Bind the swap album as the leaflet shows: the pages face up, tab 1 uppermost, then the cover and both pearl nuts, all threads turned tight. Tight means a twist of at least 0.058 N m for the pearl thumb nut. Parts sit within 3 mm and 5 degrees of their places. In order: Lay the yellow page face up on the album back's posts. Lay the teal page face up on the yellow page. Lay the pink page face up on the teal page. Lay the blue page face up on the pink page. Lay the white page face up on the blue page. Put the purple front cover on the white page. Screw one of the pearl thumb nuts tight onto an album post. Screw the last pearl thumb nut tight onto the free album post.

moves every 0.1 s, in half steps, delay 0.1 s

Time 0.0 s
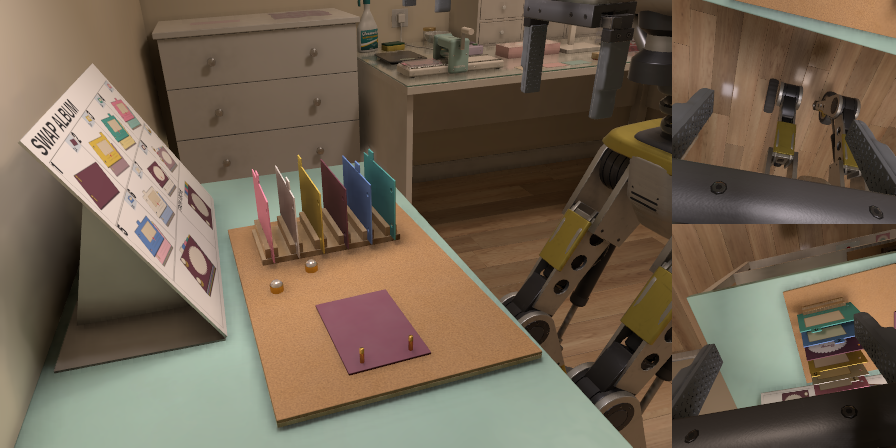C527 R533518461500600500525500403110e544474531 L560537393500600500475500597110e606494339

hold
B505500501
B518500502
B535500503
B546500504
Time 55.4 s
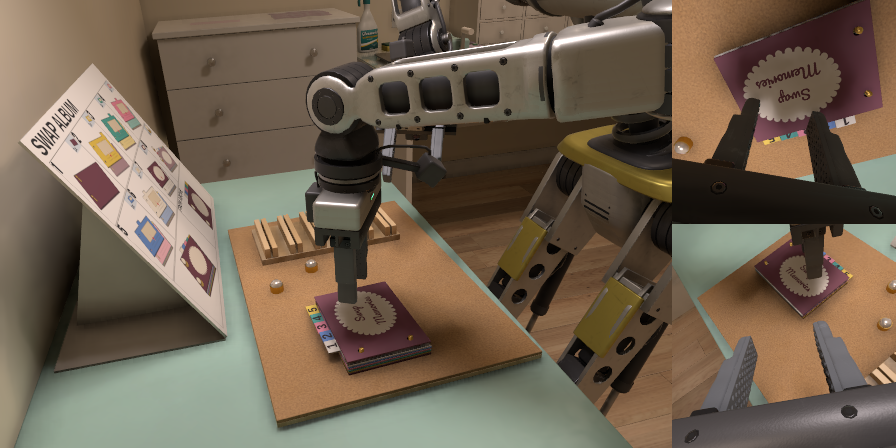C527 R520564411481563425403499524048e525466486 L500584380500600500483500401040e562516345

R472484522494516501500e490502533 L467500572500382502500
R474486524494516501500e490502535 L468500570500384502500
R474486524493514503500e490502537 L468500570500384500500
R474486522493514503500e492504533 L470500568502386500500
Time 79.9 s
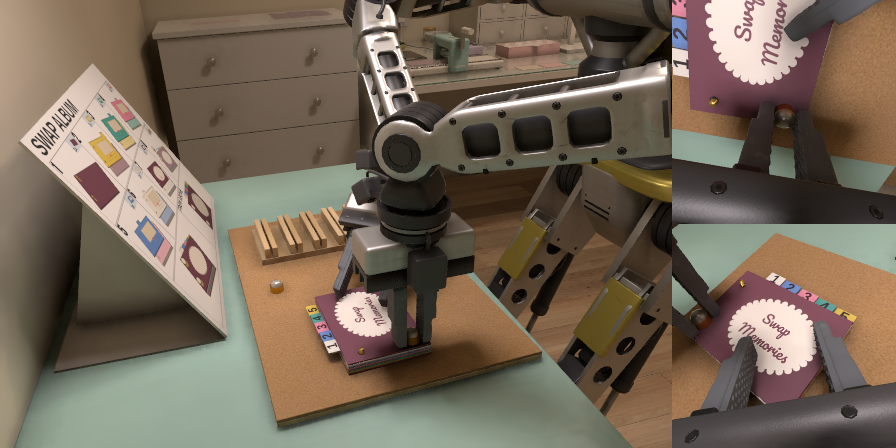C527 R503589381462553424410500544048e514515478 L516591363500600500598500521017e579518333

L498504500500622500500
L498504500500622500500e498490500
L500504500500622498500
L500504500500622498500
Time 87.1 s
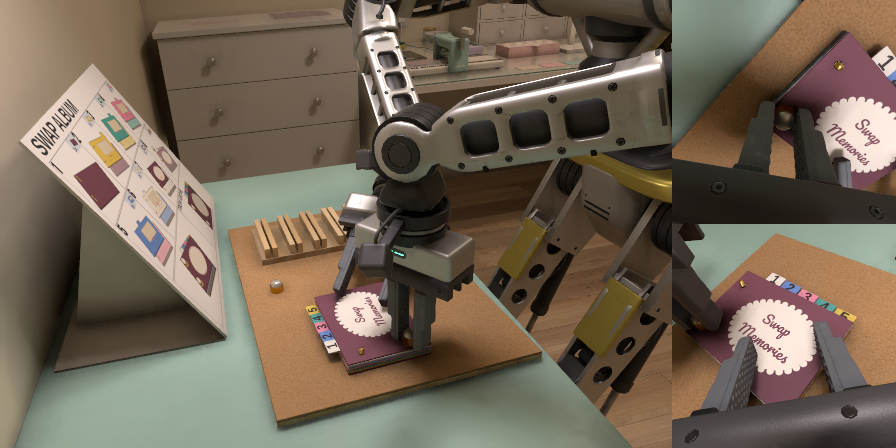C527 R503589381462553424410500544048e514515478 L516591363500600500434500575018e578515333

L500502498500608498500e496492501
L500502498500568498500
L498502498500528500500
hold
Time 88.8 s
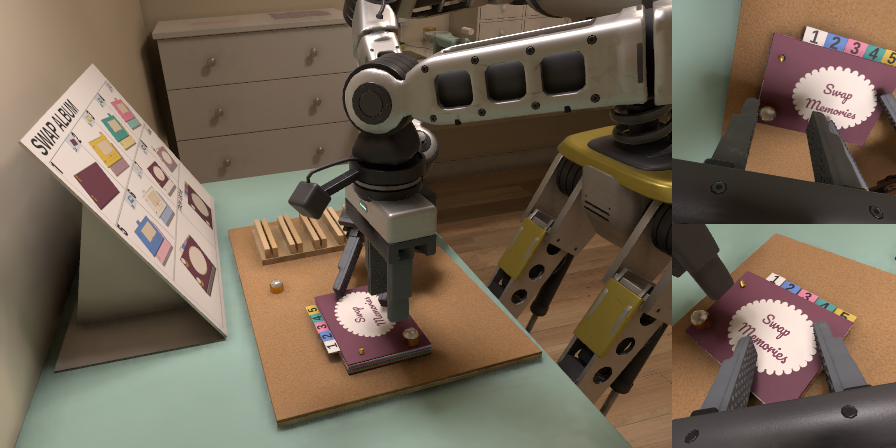C527 R503589381462553424410500544048e514515478 L508579365500600500459500591040e573510336

L440498532500394500500
L443504537500394500500e447498548
L444508541500394500500
L446512543500394502500
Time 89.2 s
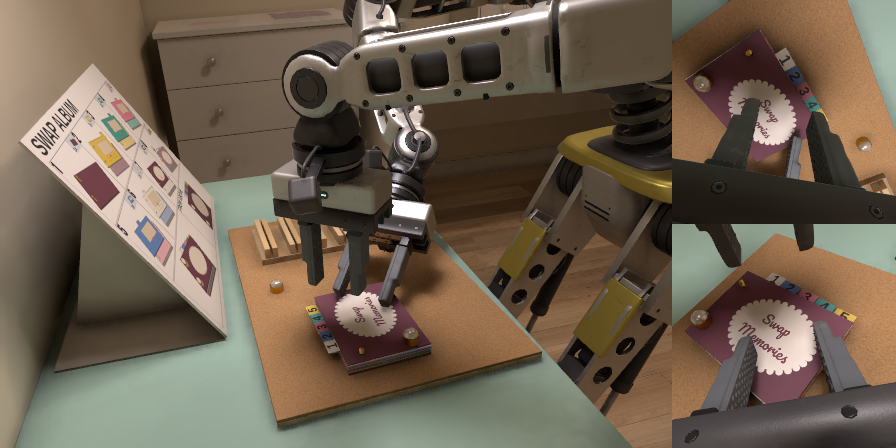C527 R503589381462553424410500545048e514515478 L495578372501600500407501537040e561511346

L449518548500394502500
L453518551500394500500
L457520551500394500500
L460520554500394502500
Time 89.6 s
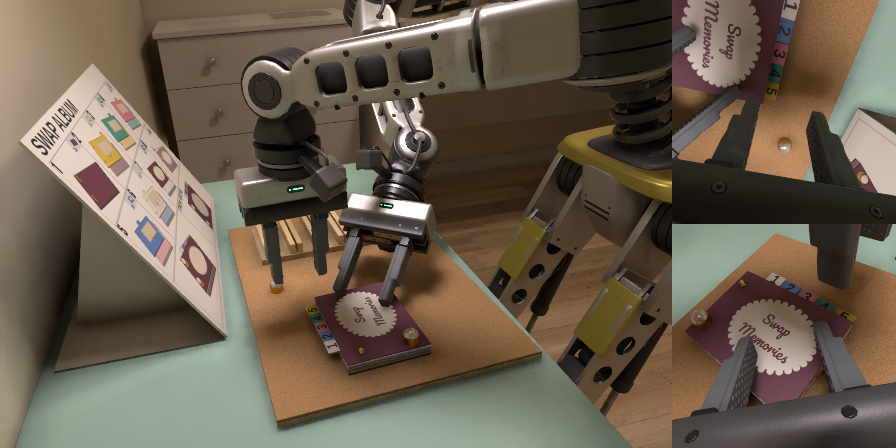C527 R503589381462553424410500545048e514515478 L484581382501600500408500461040e551513358

L464518555500398502500
L474514546500414500500
L482510535502436500500
L491506519502464502500
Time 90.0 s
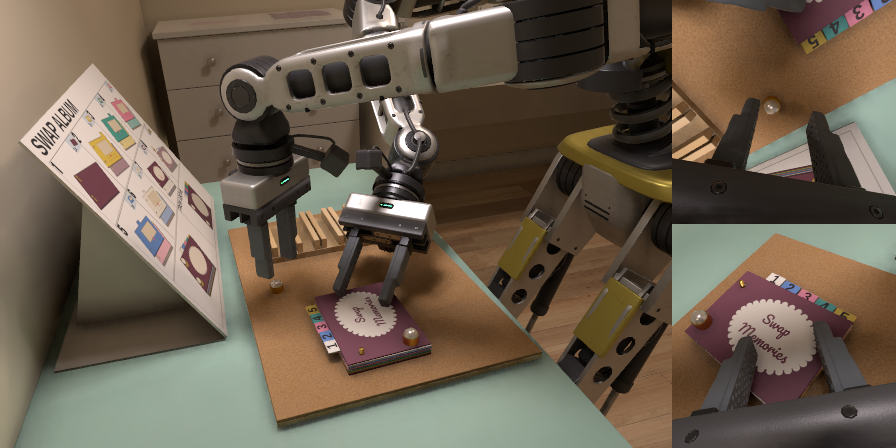C527 R503589381462553424410500545048e514515478 L477584393501600500457500410040e544516371

L495504505
L498502498500498500500
hold
L498506498
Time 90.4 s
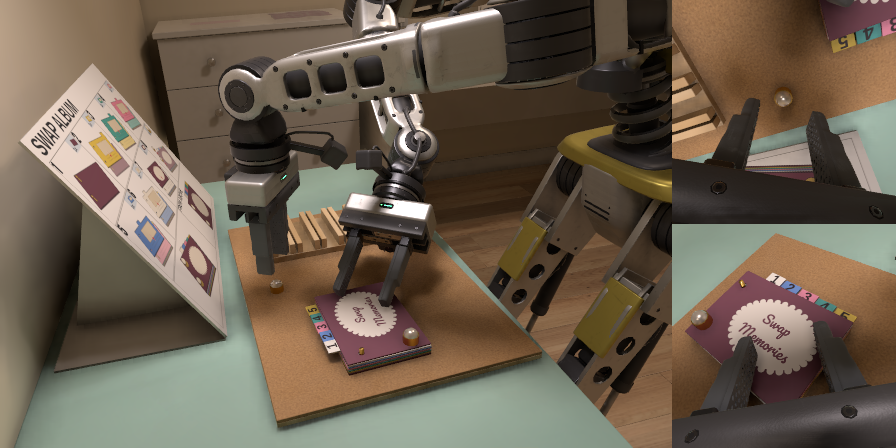C527 R503589381462553424410500544048e514515478 L476585396500600500472500404040e544516373

L498518498
L496534499
L496542501
L498542500
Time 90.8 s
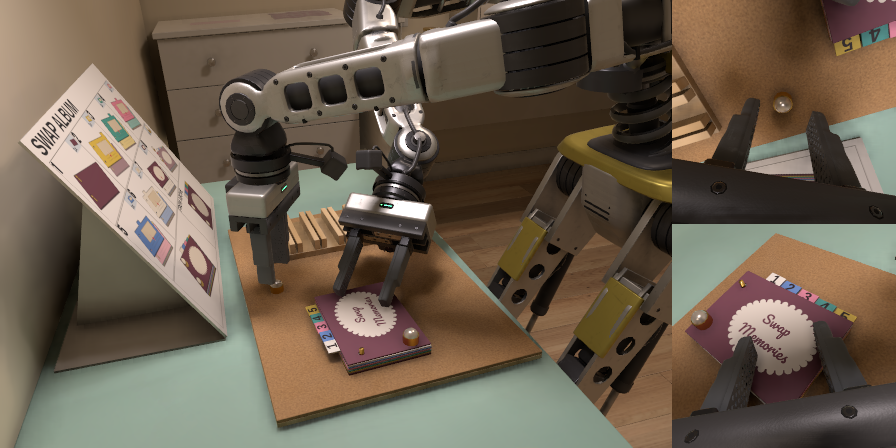C527 R503589381462553424410500544048e514515478 L476589396500600500472500404040e543518374

L500532500
L498520498
L498510498
L498506498
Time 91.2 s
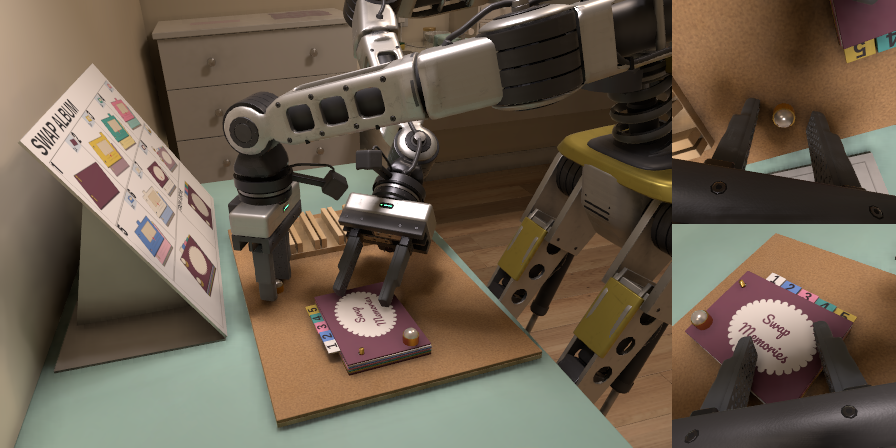C527 R503589381462553424410500544048e514515478 L476595396500600500472500404040e543522376

hold
L498502500500500500460
hold
hold
hold
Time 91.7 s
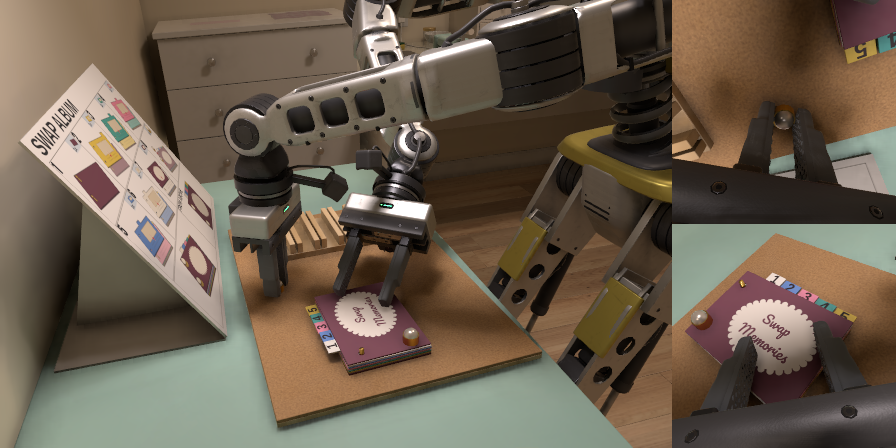C527 R503589381462553424410500544048e514515478 L476595396500600500472500404016e543522376

hold
hold
L498478498
L501456496500494500500
L511456482500462498500
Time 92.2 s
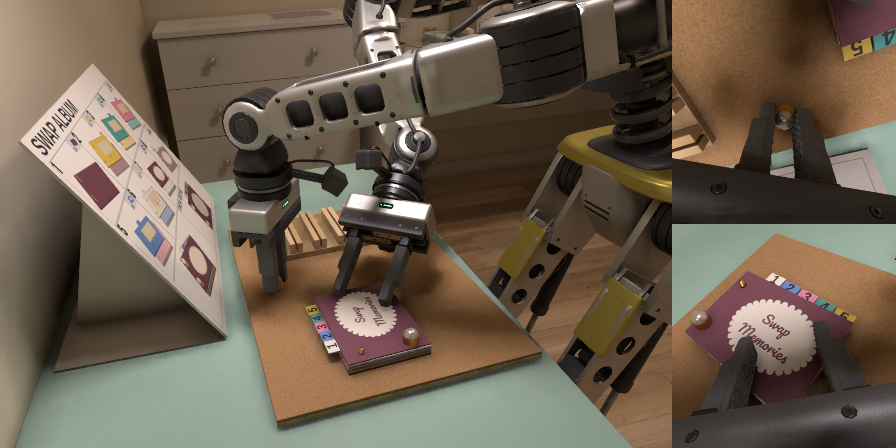C527 R503589381462553424410500544048e514515478 L476591396499600500472500404016e543521376

L523474463500428498500
L531488450500404500500
L536494445500392500500e534480435
L538496444502386498500e531482440
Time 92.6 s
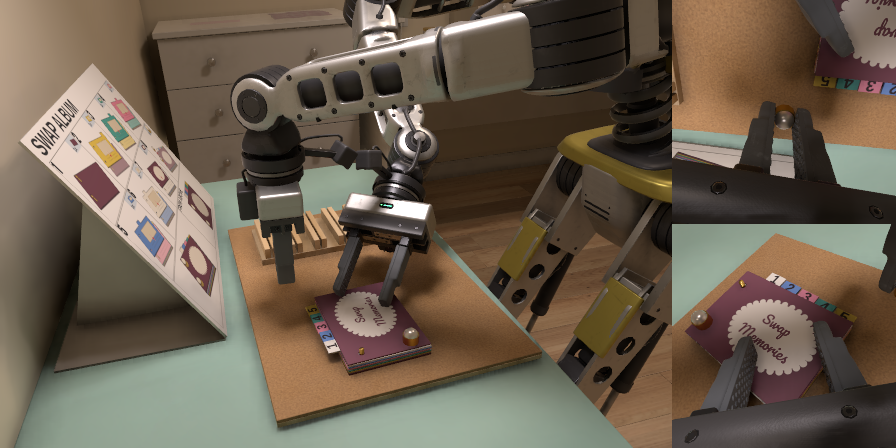C527 R503589381462553424410500544048e514515478 L481586388499600500527500404016e547516366

L538494446502386498500
L538496446500386498500
L536494445500386500500
L536498443500386500500
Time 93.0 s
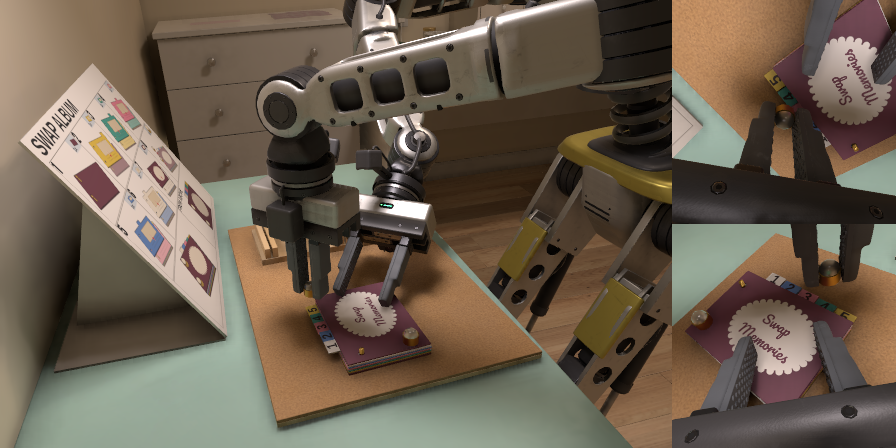C527 R503589381462553424410500544048e514515478 L490584376500600500590500456016e555512353

L536496443500386498500
L536496443500386498500
L535496447500390500500
L530496454500406500500
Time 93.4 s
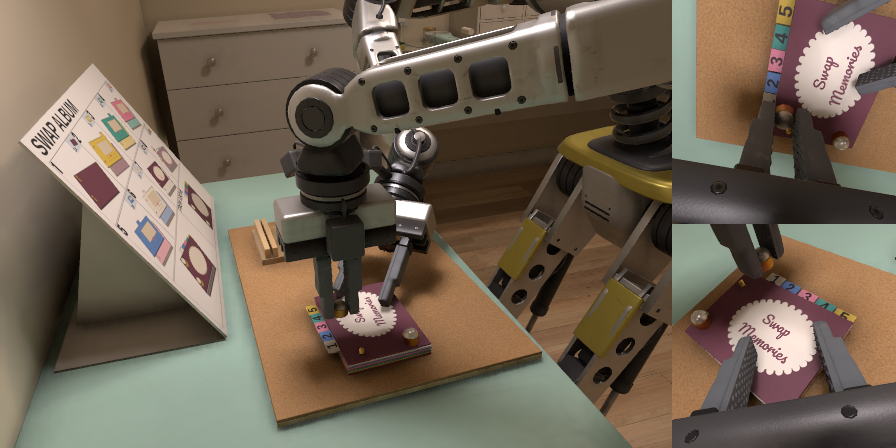C527 R503589381462553424410500544048e514515478 L498583365500600500593500537016e563510344

L522498467500430498500e524490480
L511500482500462498500e511490494
L503502492500486500500
hold
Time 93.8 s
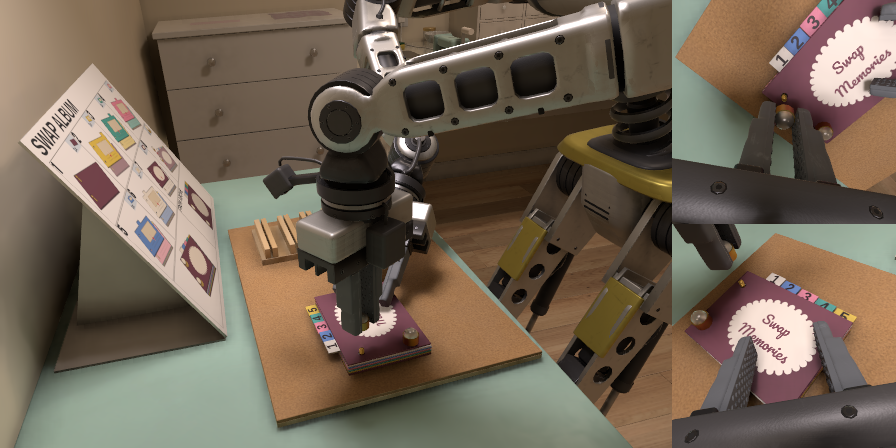C527 R503589381462553424410500544048e514515478 L502582359500600500569500572016e569509339

L496502499
L496504499
L498514500500496500500
L498524500500488500500
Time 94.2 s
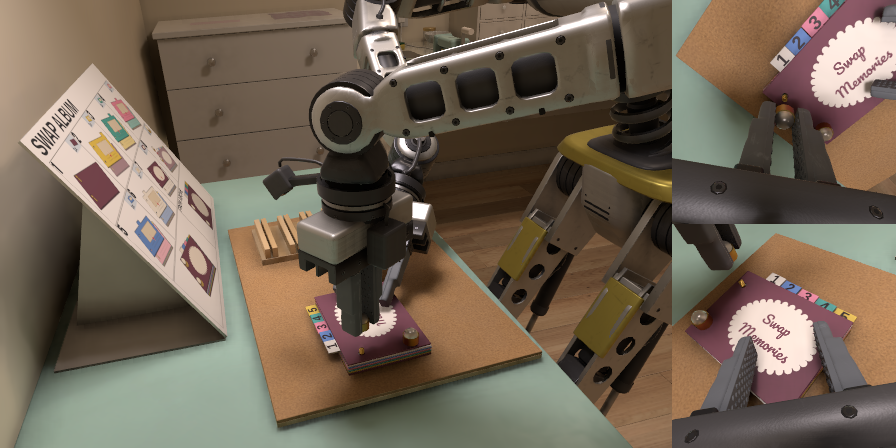C527 R503589381462553424410500544048e514515478 L502582359500600500569500573016e569509339

L498530500500484500500
L498530500502484500500
L498526500502484500500
L498520498500486500500
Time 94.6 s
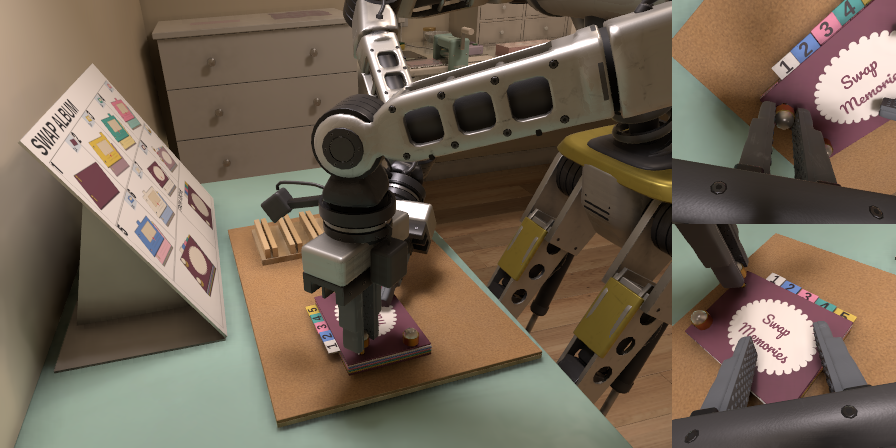C527 R503589381462553424410500544048e514515478 L502588359500600500560500580016e568511339

L498514498
L498510498500504498500
L498506500500544498500
L498504500500588500500
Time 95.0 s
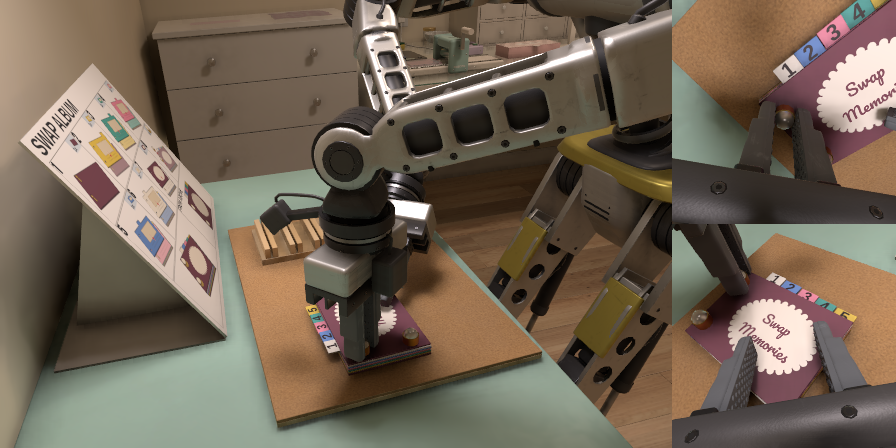C527 R503589381462553424410500544048e514515478 L502590359500600500560500580016e568512340

L498504500500610500500
L498504498500616500500
L498504498500616500500
L498504498500614500500
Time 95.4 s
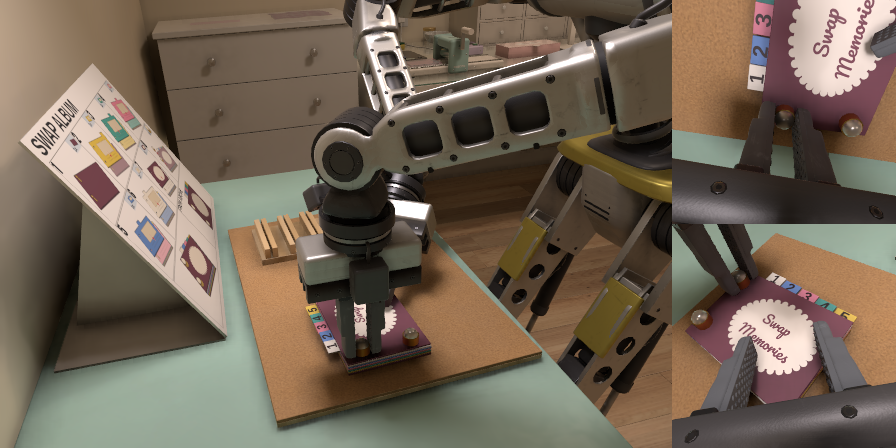C527 R503589381462553424410500544048e514515478 L502590359500600500599500513016e568513340

L498504500500614500500e500498500
L498504500500614500500
L498504500500614500500
L498504498500614500500
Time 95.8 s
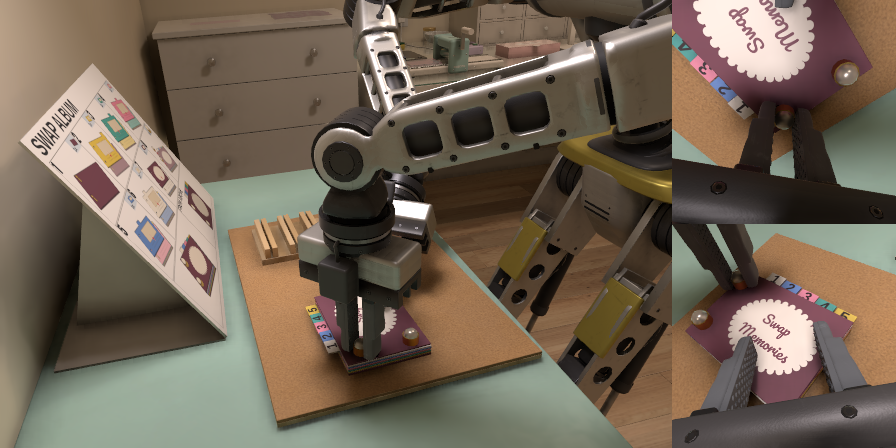C527 R503589381462553424410500544048e514515478 L502590359500600500576500435016e568513340

L498504498500614500500
L498504498500614500500
L498504498500614500500e500498500
L498504498500614500500
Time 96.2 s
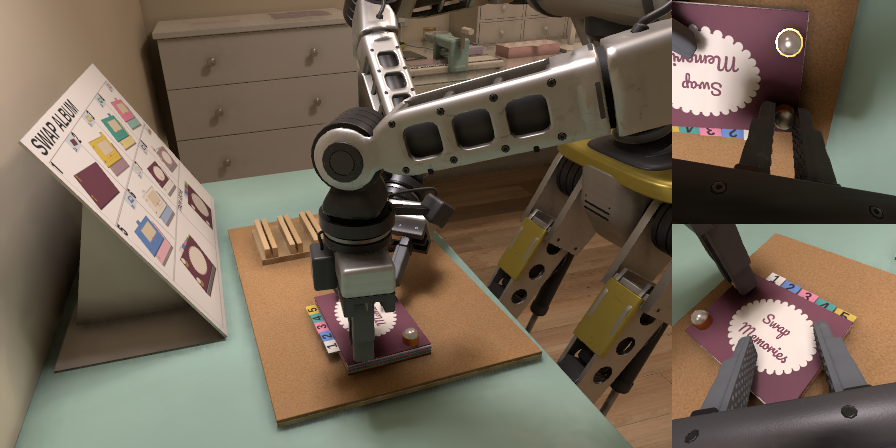C527 R503589381462553424410500544048e514515478 L502590359500600500503500400016e568514340

L498504498500614500500
L498504498500614500500
L498504498498614500500
L498504498498614500500
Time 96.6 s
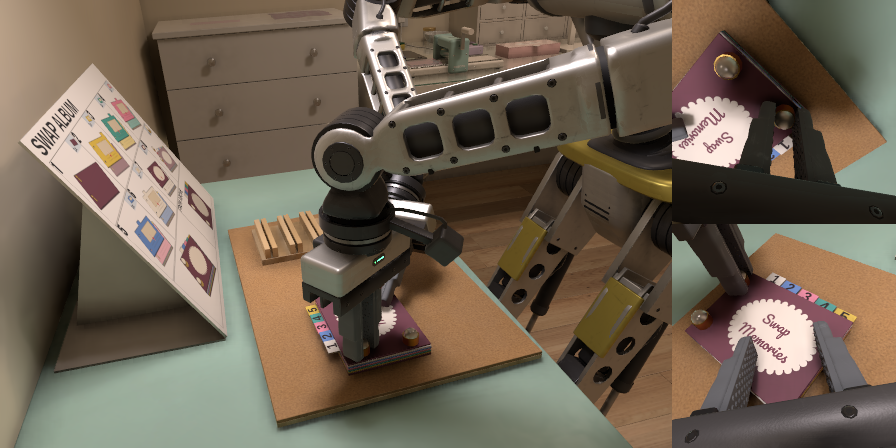C527 R503589381462553424410500544048e514515478 L502590359500600500427500431016e568514340

L498504498500614500500e500494500
L498504498500614500500
L498504498500614500500
L498504498500612500500
